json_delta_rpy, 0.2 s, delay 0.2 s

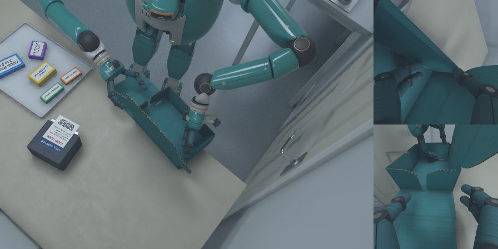R 432 27 903, 34 86 -39, 93 -36 2, 93, tips 0 -56 146, 12 54 147, -12 54 147. L 545 276 910, 62 10 -78, 77 14 63, 56, tips 0 41 145, 12 -32 146, -12 -32 146. Base. Camera 992 248 1963, -45 0 -89, -34 93 17

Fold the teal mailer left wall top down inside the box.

{"right": {"position": {"x": 0.4, "y": -0.1, "z": 0.0}, "rotation": {"roll": 0.2, "pitch": -0.4, "yaw": 0.0}, "grip": 0.74}, "left": {"grip": 0.34}}
